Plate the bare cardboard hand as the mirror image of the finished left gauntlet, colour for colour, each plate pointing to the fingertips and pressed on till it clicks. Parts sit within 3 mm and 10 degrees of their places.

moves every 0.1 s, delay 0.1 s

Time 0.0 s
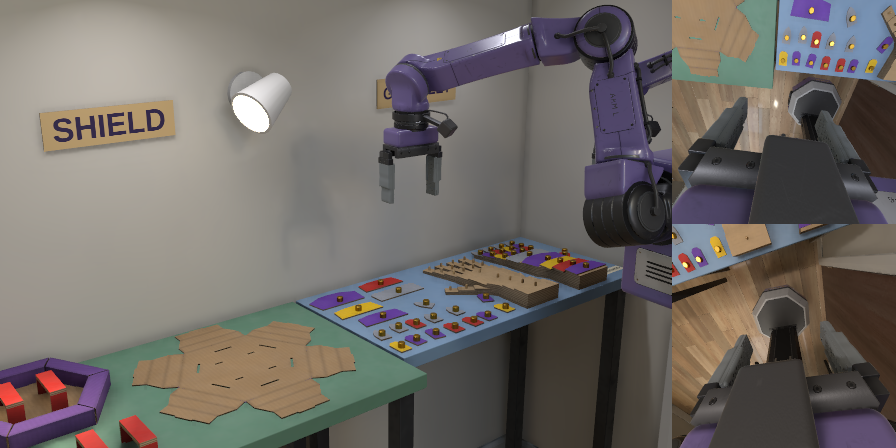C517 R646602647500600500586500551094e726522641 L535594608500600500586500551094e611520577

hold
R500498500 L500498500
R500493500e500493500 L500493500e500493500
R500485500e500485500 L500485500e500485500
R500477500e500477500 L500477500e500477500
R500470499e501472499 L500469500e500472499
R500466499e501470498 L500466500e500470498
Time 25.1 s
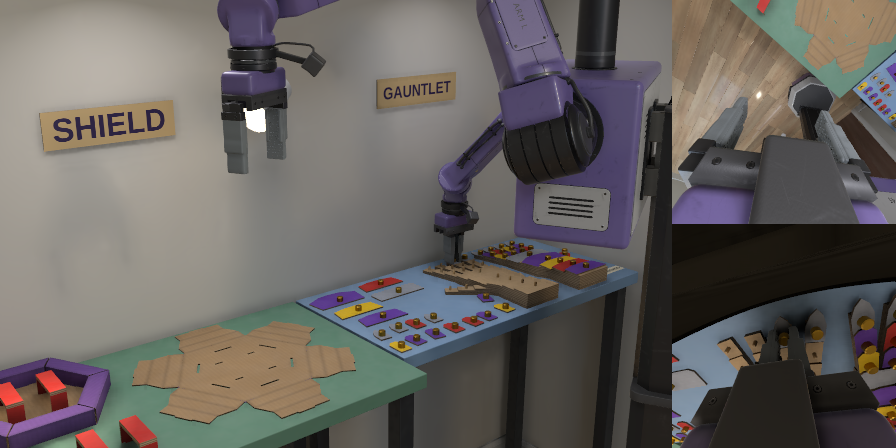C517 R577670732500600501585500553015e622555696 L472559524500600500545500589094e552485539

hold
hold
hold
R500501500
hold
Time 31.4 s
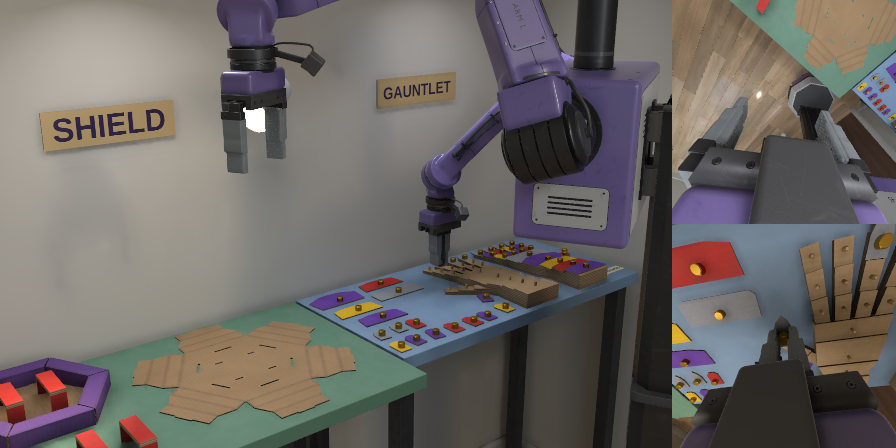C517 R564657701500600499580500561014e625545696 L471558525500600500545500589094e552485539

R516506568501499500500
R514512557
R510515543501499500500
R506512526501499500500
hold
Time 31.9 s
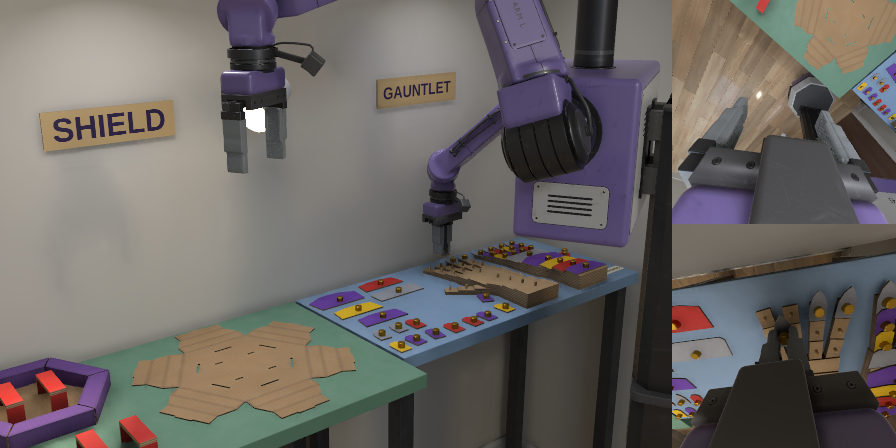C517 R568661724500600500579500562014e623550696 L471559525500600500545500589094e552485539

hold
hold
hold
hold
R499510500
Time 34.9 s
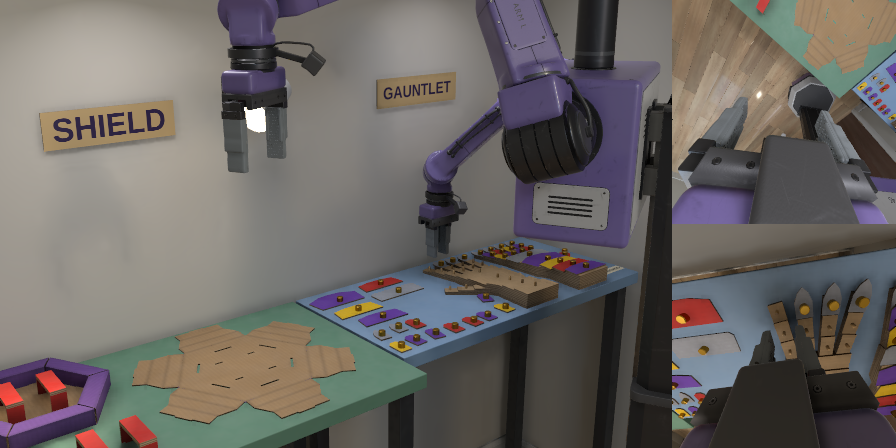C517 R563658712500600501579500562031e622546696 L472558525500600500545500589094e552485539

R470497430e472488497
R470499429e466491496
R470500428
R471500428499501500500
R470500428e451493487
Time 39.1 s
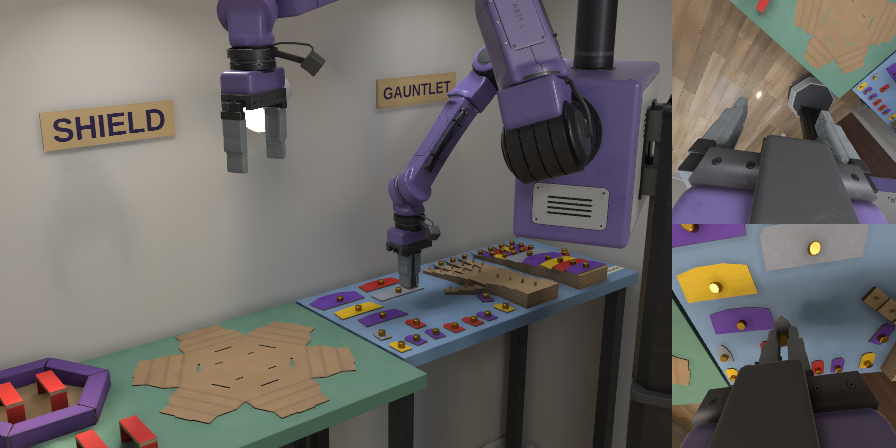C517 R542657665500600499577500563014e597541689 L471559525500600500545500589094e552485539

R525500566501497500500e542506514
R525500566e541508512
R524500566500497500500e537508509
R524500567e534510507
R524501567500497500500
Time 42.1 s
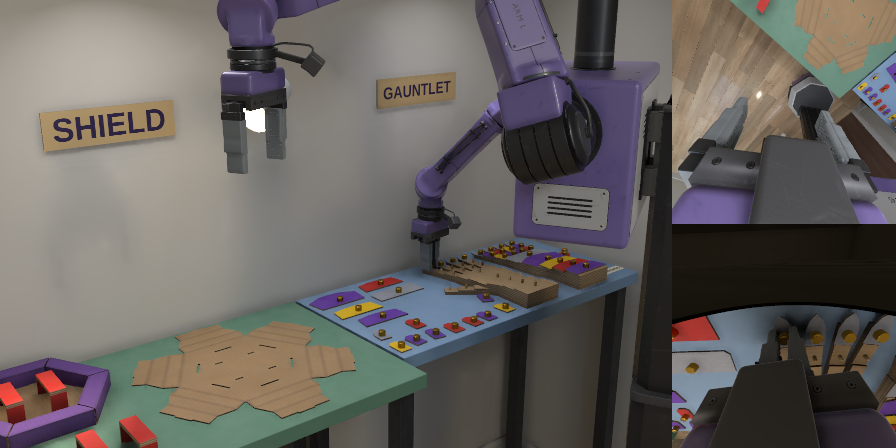C517 R560670720500600500572500570015e613554695 L471559525500600500545500589094e552485539

hold
R500501500500500500510
R500501500499500500509
hold
R500501500500500500500
R500499500
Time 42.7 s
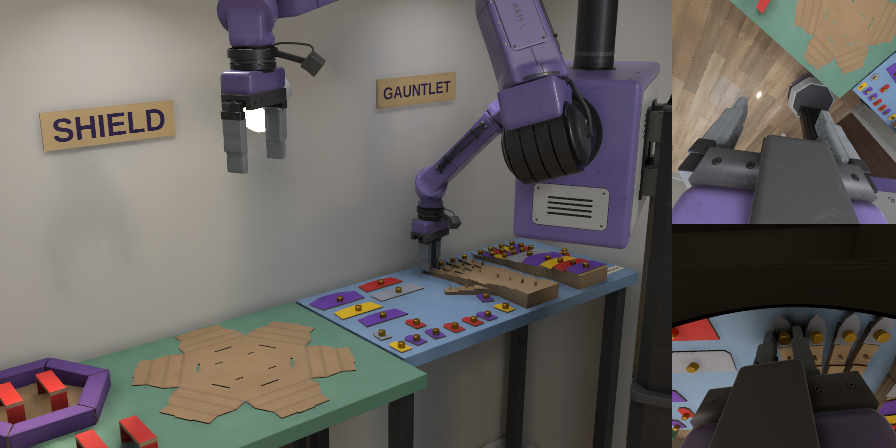C517 R560670720500600500572500570024e613555695 L471559525500600500545500589094e552485539

R499488498
R498476494500500500506
R491467478500501500500
R483466459500503500500e506477501
R476473442500504500500e497479499
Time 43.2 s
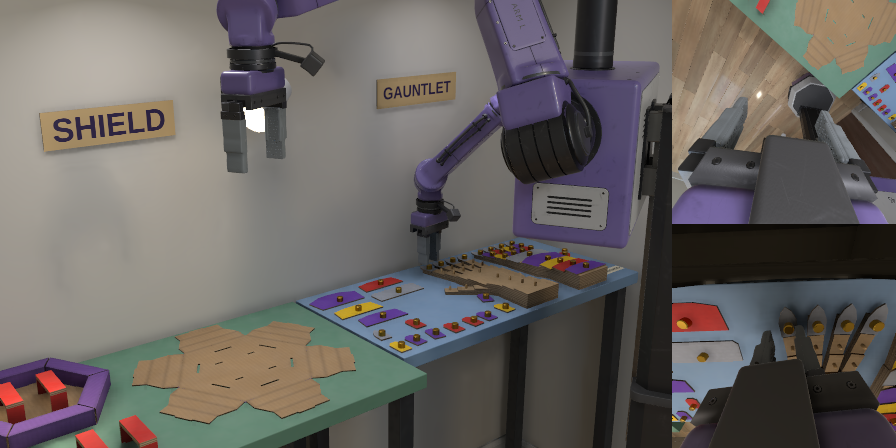C517 R558662715500600500572500569030e616549695 L472558525500600500545500589094e552485539

R471483434500505500500
R470492430500505499500
R469497429500505499500e464488492
R469499428499505500500
R470500427499505500500
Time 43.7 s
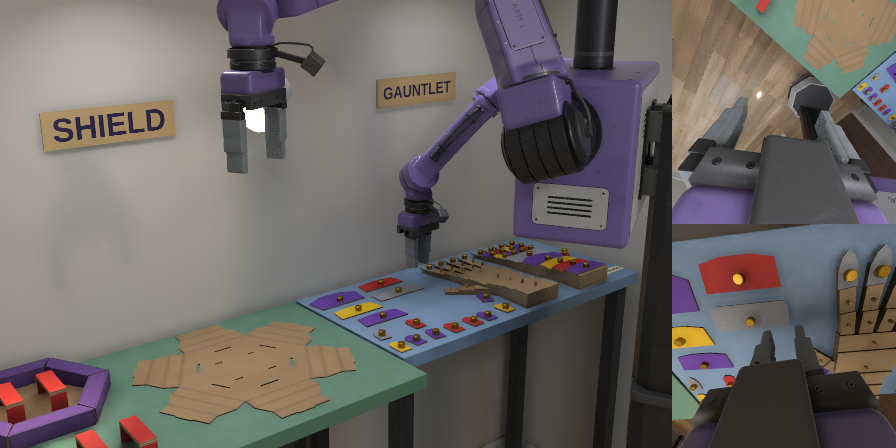C517 R547657688500600501577499564030e606543693 L471559525500600500545500589094e552485539

R470500426499504500500e453494483
R470500427500504500500e451494479
R469500427500505500500e451497476
R469500427500505500500e449499471
R469500427499505500500e451499468
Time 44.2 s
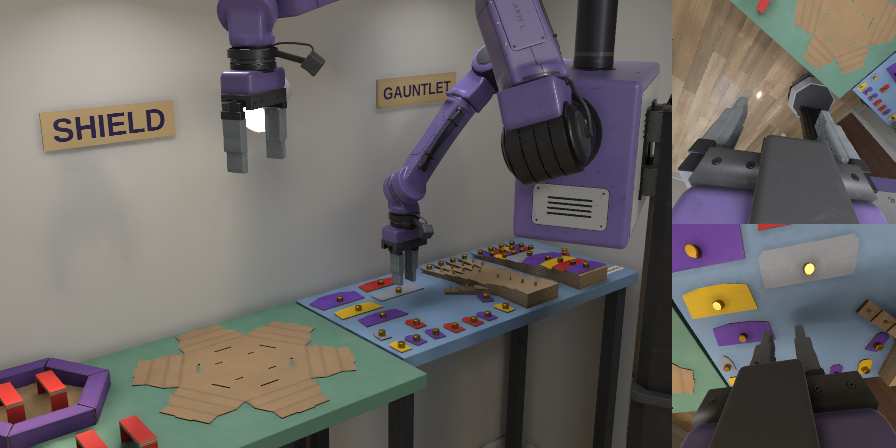C517 R537657662500600501580499560030e591541686 L471559525500600500545500589094e552485539

R469501427499505500500e452501464
R470504428499505501500e453508461
R471509430500505501500e456513459
R476516442500504501500
R482519457500504500500
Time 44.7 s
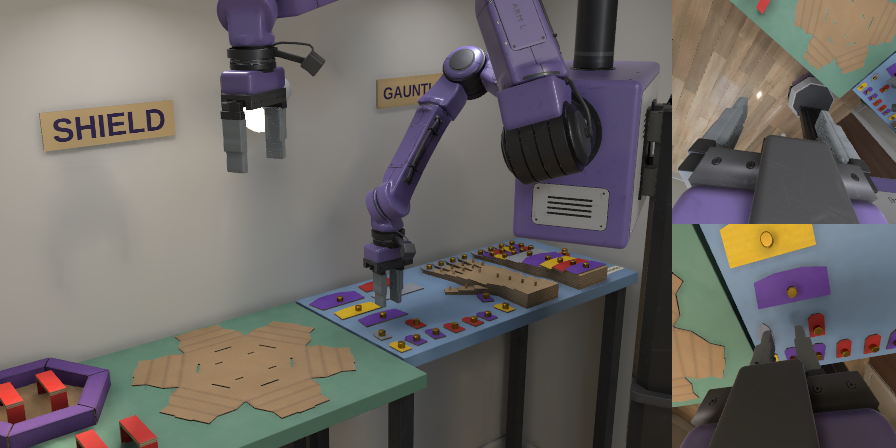C517 R525660632500600501584499554030e569544668 L471559525500600500545500589094e552485539

R490516474499503500500
hold
hold
hold
hold
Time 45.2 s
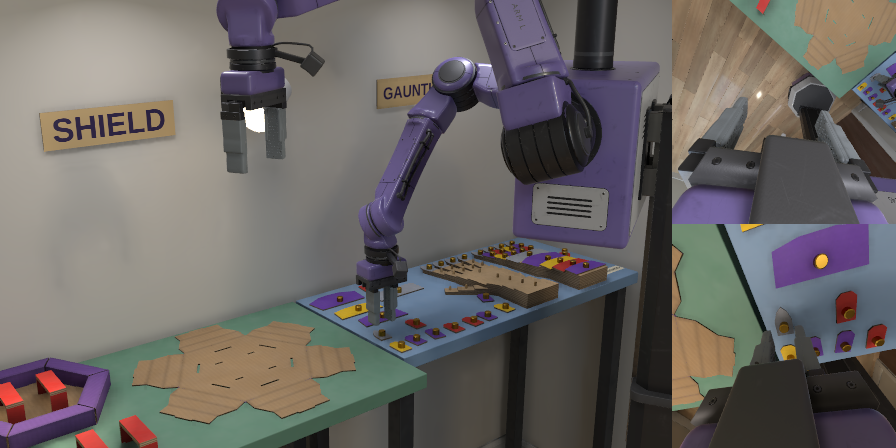C517 R523664625500600500586500551030e565547663 L471559525500600500545500589094e552485539

hold
R499514501
R499526501
R500527501
R500518500
hold
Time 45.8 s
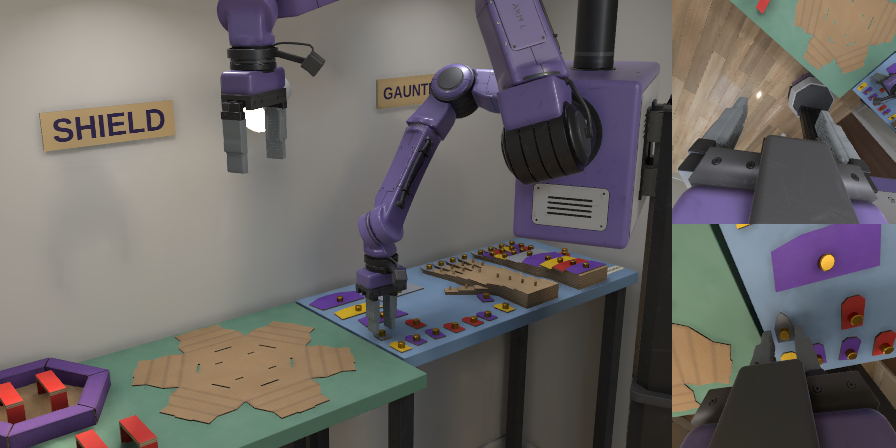C517 R523670626501600500586500551030e564552662 L471559525500600500545500589094e552485539

hold
R500501500
R500500500500500500480
hold
R500500500
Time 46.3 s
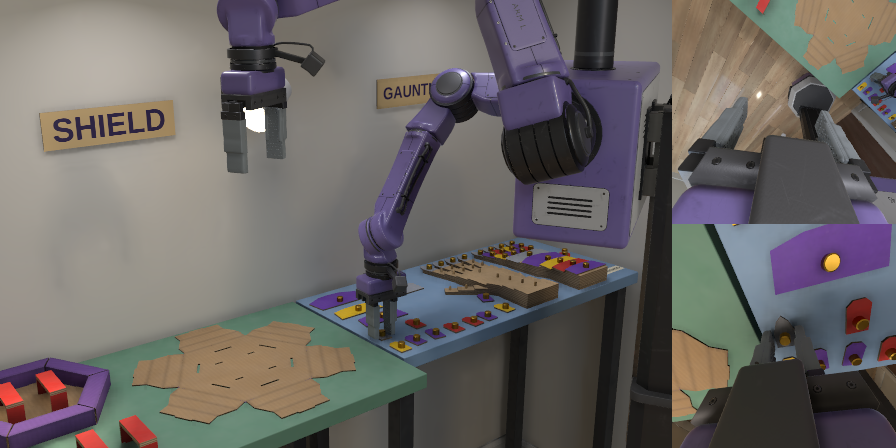C517 R523671626500600500586500552028e564553661 L471559525500600500545500589094e552485539

hold
R500498500
R501487501e502491505
R504475504500499500506e507481510
R513463516500492500500e519470524
R524460530500485500500e530466534
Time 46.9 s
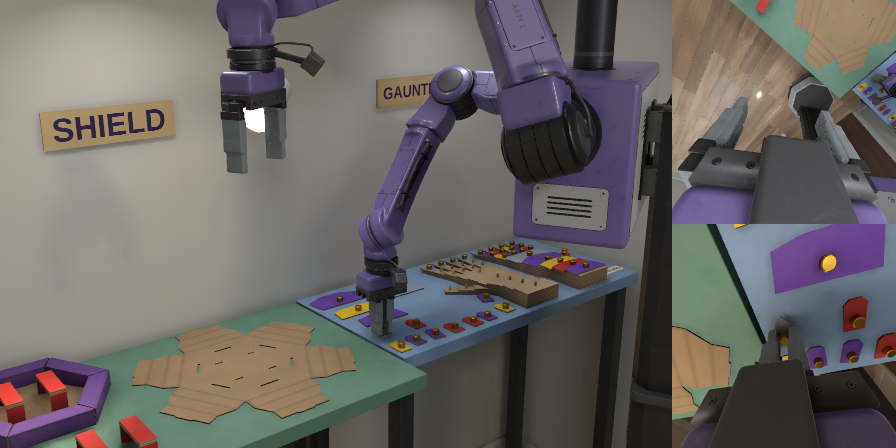C517 R523667626500600500585500552014e566548664 L471559525500600500545500589094e552485539

R536466544500478500500e540469541
R543477552500476500500e547478543
R548488557500474500500e552485542
R549495559500474499500e555492539
R550498559500474499500e559496536
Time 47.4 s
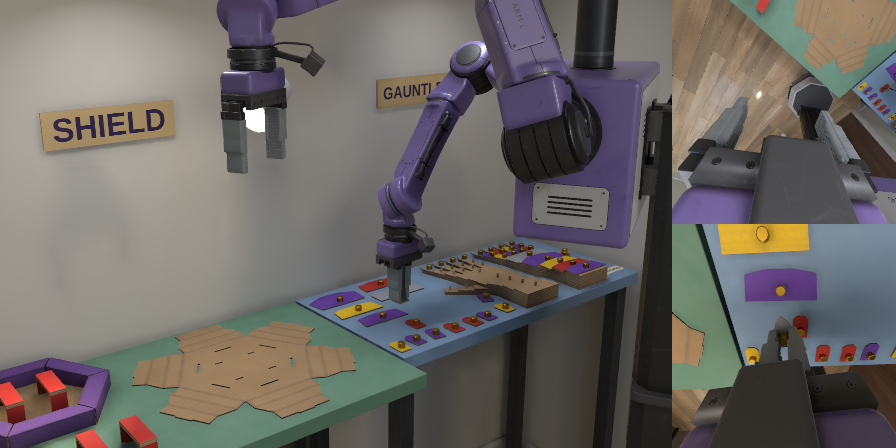C517 R536656644499600500567501574014e583539681 L471559525500600500545500589094e552485539

R550500559501474499500e562498532
R550500559500474500500e566500528
R550501560501474500500e567502523
R550504560500474500500e567506518
R549509557500474499500e563510513
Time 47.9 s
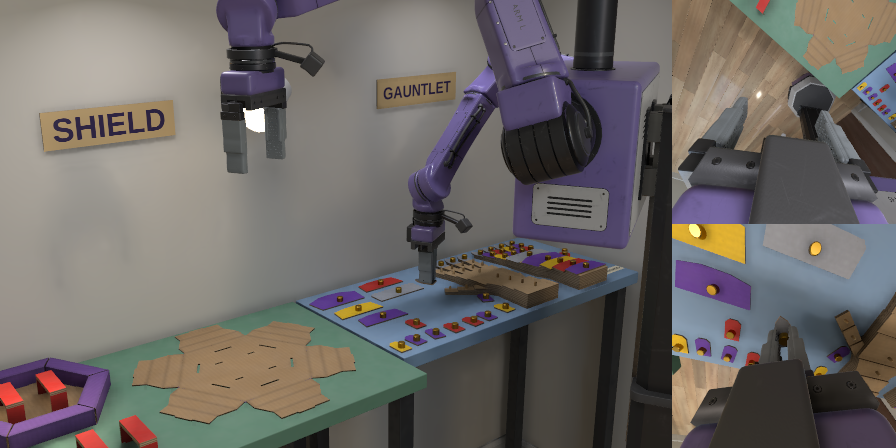C517 R555656668499600500537500593014e608539693 L471559525500600500545500589094e552485539

R540515547500474499500
R530518535501475499500
R517515521501482500500
R508509511501489500500
hold
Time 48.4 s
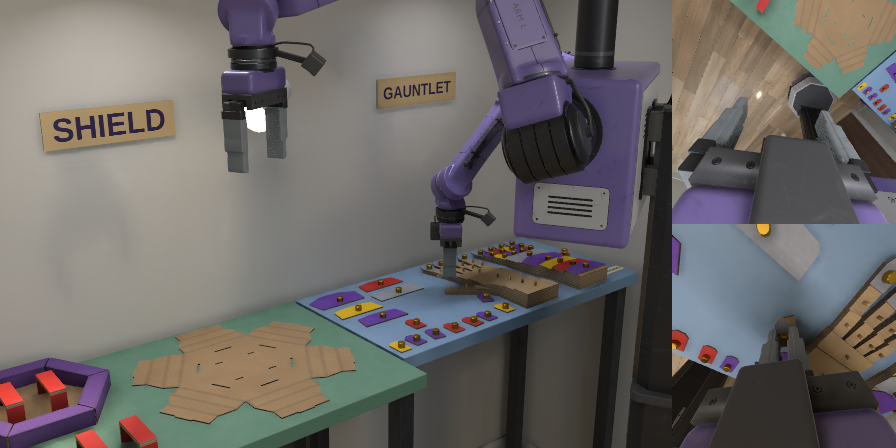C517 R567661684500600500507500600014e621543695 L472559525500600500545500589094e552485539

R501501501
hold
hold
R500509499
R499517498
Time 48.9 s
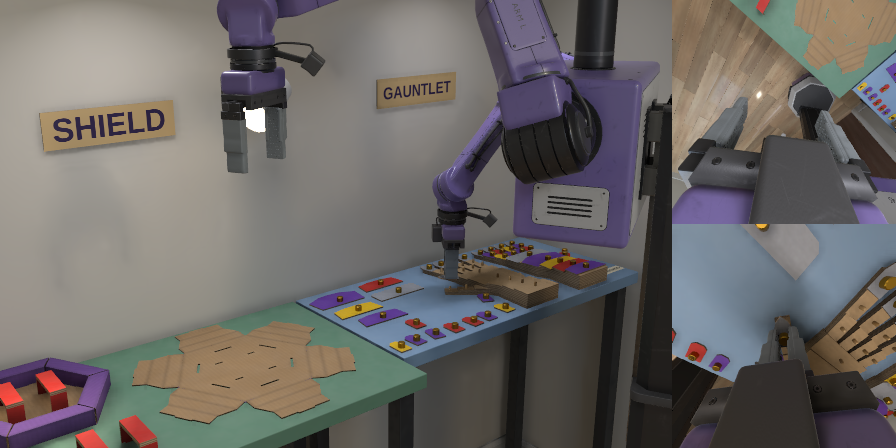C517 R568662685500600500504500600014e620543695 L471559525500600500545500589094e552485539

R499520498
R499518499
R499513500
R500511500
R500511500
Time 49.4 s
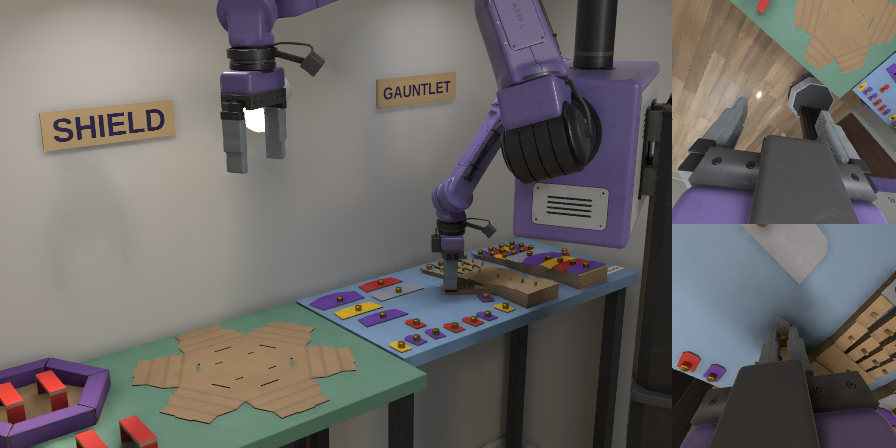C517 R568669684500600500504500600014e615546695 L471559525500600500545500589094e552485539

R500510500
R500510500
hold
R500505500499500500500e501505500
R501502500e505503501 Le500501500
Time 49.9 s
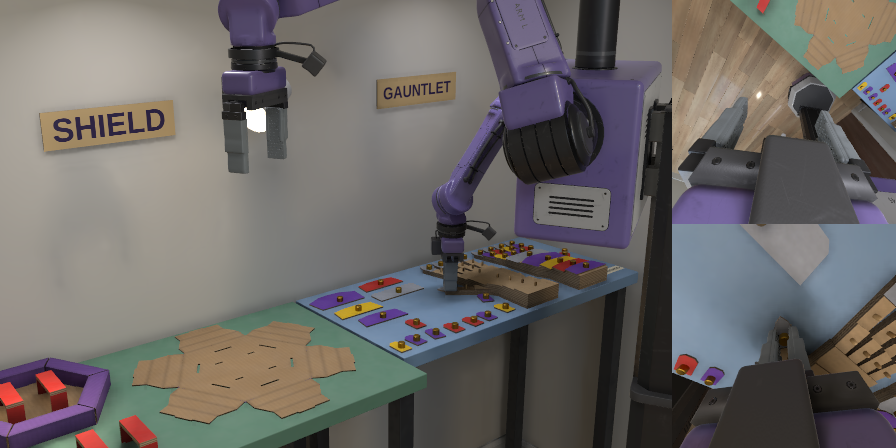C517 R567670684500600501504499600014e614546695 L472559524500600500545500589094e552485539

R501501500
hold
hold
R500501500
hold
hold
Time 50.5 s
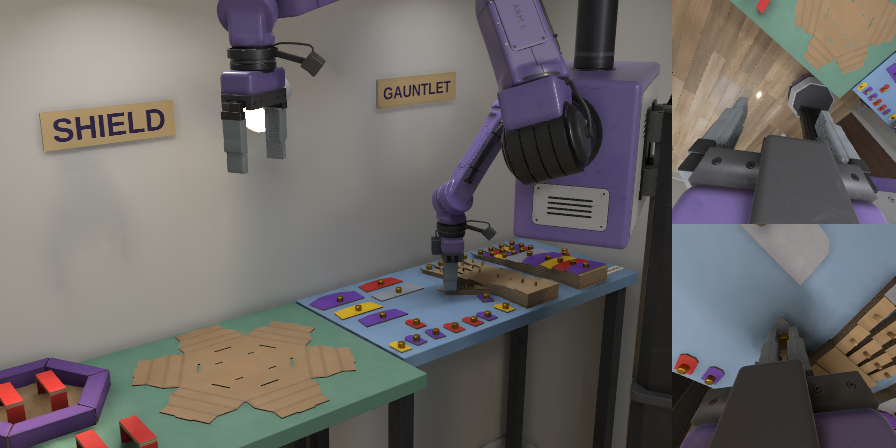C517 R567670684500600500504500600014e615546695 L471559525500600500545500589094e552485539

R500501500500500500510
R500501500500500500509
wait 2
R500494500
R501482500
R502474499500504500507
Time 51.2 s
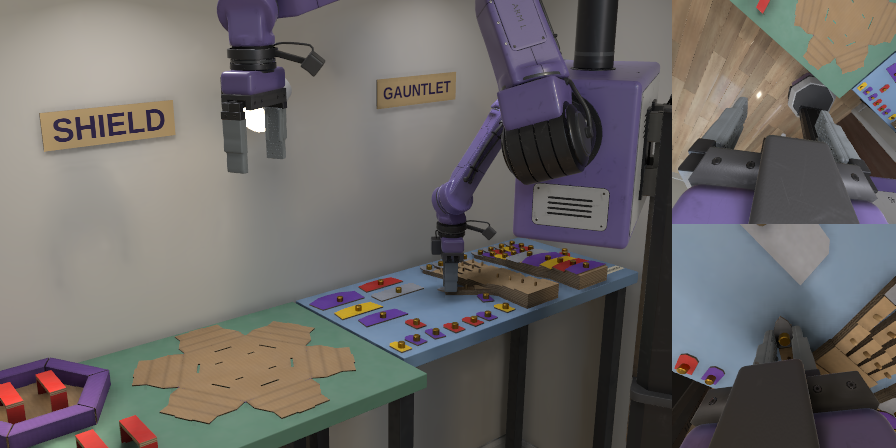C517 R568669684500600500504500600023e616546695 L471559525500600500545500589094e552485539

R504472498500511500500
R506476496500518500500e522491500
R508479495500522500500e524492500
R509482494500524500500e522496499
R511484493500524500500e524495499
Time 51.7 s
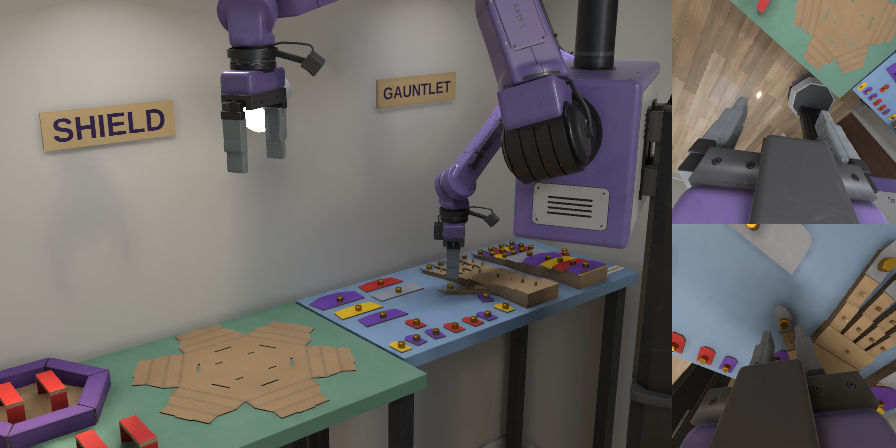C517 R569659683500600500522500598030e625541695 L471558525500600500545500589094e552485539

R513486492500525499500e523500498
R514487491500525500500e524501497
R516491490500525500500e526503497
R517493489500525500500e528504497
R518496489500524500500e526508496
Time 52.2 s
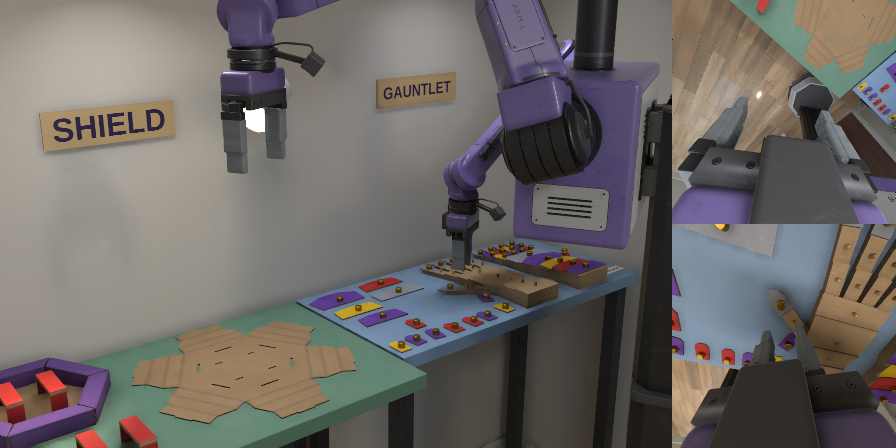C517 R575654680500600500553500585030e635542695 L471559525500600500545500589094e552485539

R518499489500524500500e526512495
R517502489500524500500e524513495
R517505489499525500500e523516494
R516508489499525500500e519514495
R515511490500525500500e514513497
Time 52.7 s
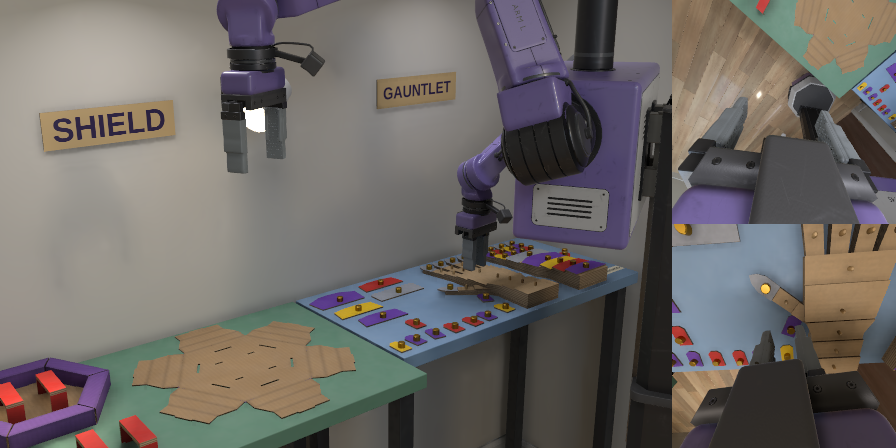C517 R582654676500600500578500563030e645547693 L471558525500600500545500589094e552485539

R513514491500524500500e506510498
R510516493500524500500
R507517495500524500500
R505515497500525500500
R502511498500521500500
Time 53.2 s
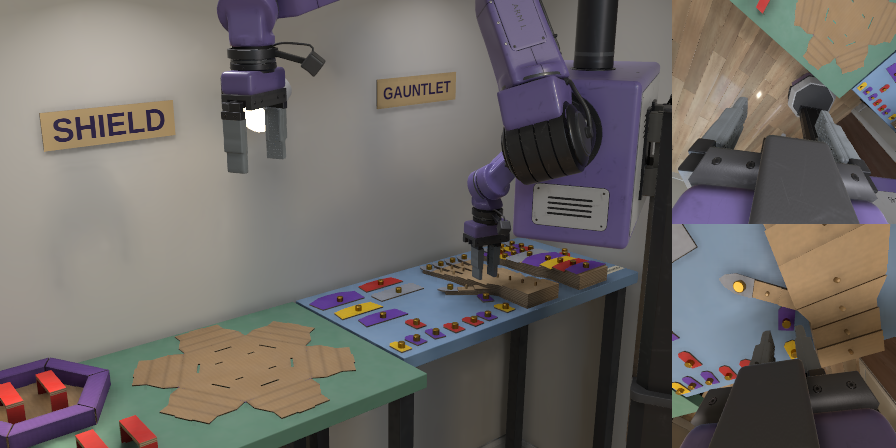C517 R586660673500600500594500534030e645549693 L471559525500600500545500589094e552485539

R501506499
hold
hold
hold
hold
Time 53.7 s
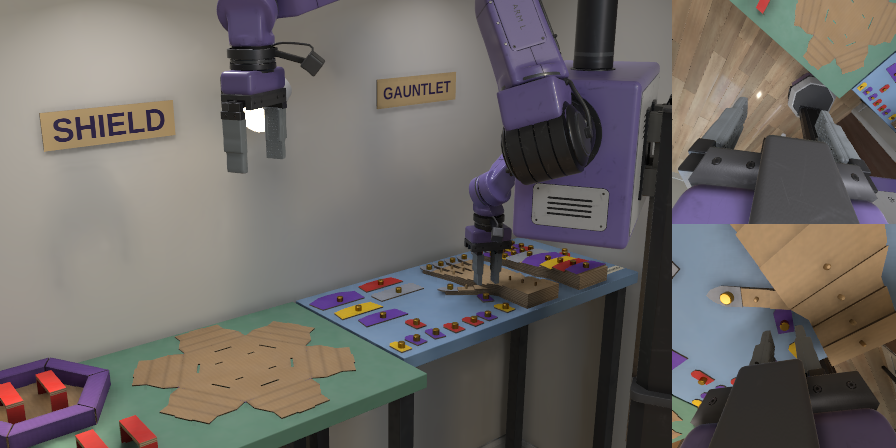C517 R586662673500600500598500520030e643549694 L471559525500600500545500589094e552485539

R501517501
R501532500
R501533499
R499522498
hold
R500503499
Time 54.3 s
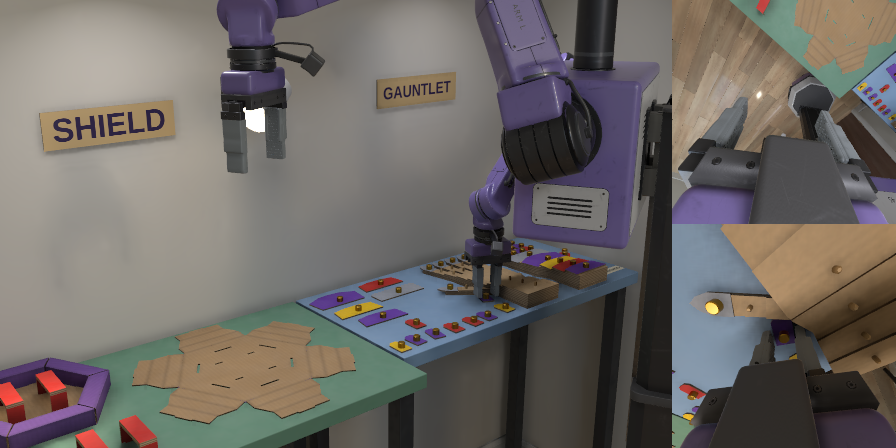C517 R587670673500600501598500520030e632549696 L471559525500600500545500589094e552485539

hold
R500500500500500500479
hold
hold
R500500500
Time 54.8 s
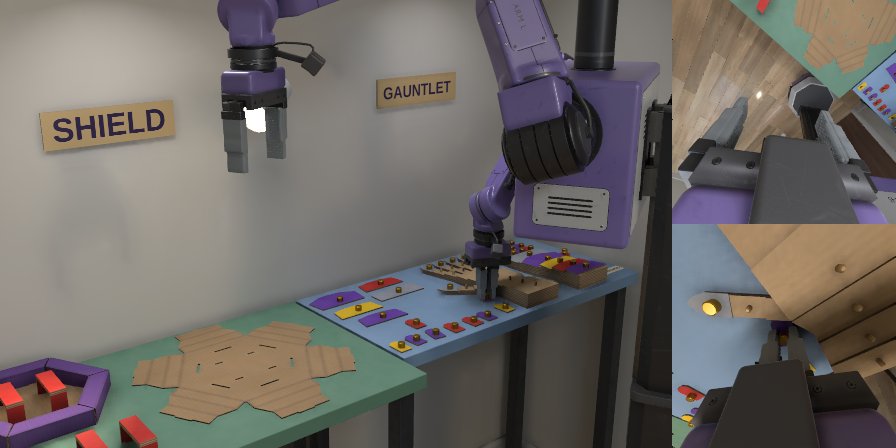C517 R587671673500600500598500520014e631549696 L471559525500600500545500589094e552485539

R500498500
R501487500
R501475502500500500506
R501467507e550504488
R501465512e572528478
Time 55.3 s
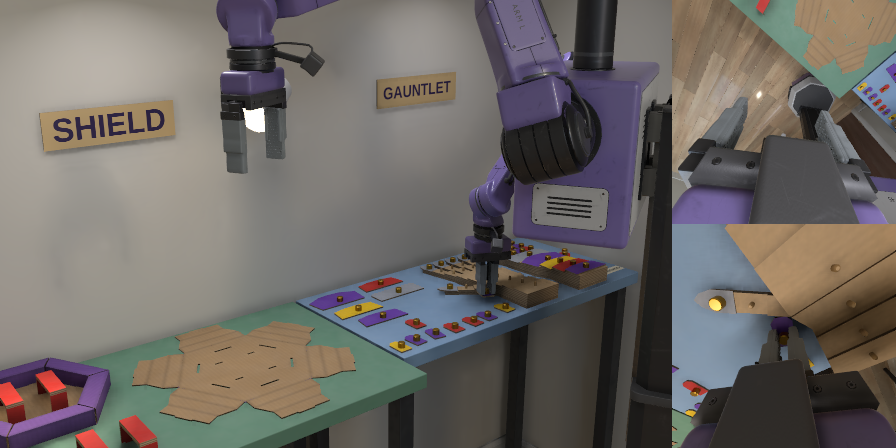C517 R587665674500600501598500520014e639548695 L471559525500600500545500589094e552485539

R501466514e580550467
R502469526500498500500e568555463
R504475543500495500500e547541469
R506483560500493499500e525523481
R507491571500491499500e506509494
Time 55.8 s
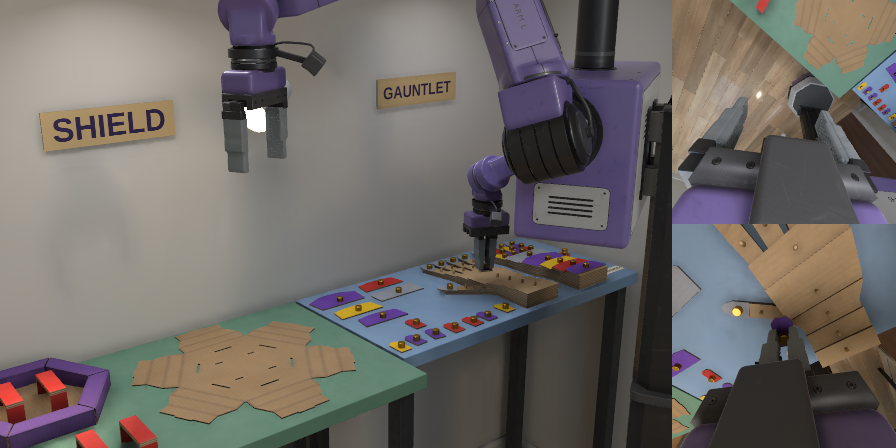C517 R587654686499600500597501523014e663564684 L472558525500600500545500589094e552485539

R507496576500491499500
R507498578500491500500
R507503576500490500500
R507508575500490500500
R506514568501490500500
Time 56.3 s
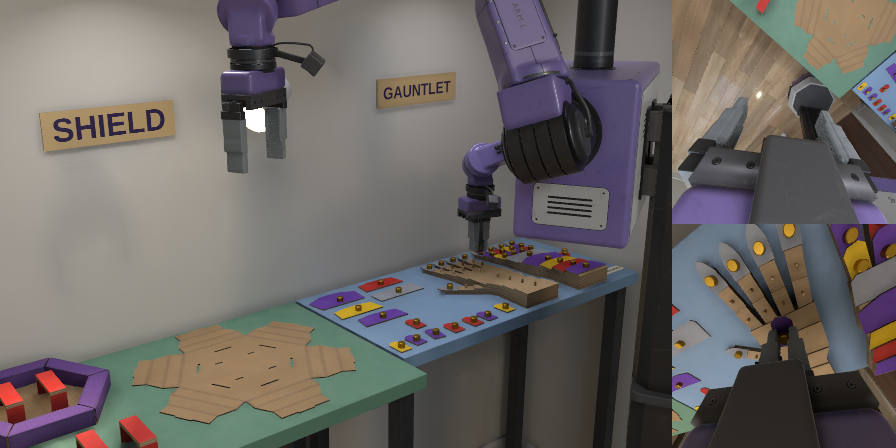C517 R589655714500600498593500536014e656558689 L472558525500600500545500589094e552485539

R504519555502491500500
R501519537502492501500
hold
R499507507
hold
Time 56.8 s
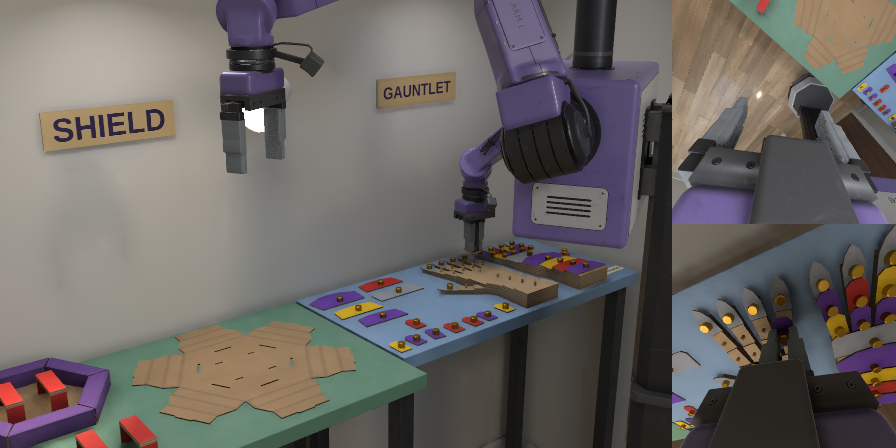C517 R590661729500600499590500544014e639547695 L471559525500600500545500589094e552485539

hold
hold
hold
hold
R501508500
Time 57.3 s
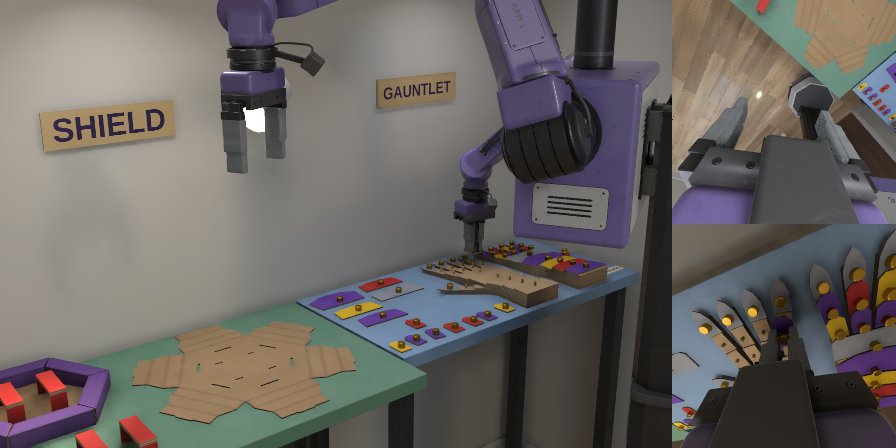C517 R590661729500600500590500544014e639547695 L471559525500600500545500589094e552485539

R502516500500501500500
R502520500
R501519501
R500515500
R500512500
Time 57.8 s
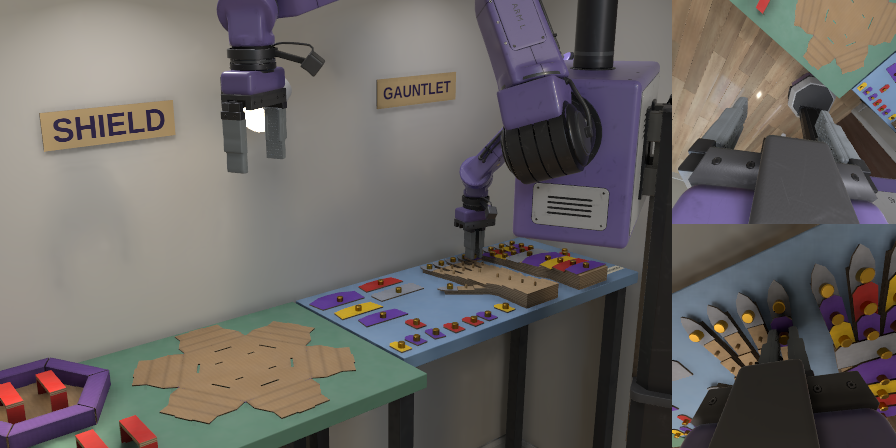C517 R590667730500600500590500544015e633549695 L471559525500600500545500589094e552485539

R501511500
R500510500
R501510500
hold
R501505500
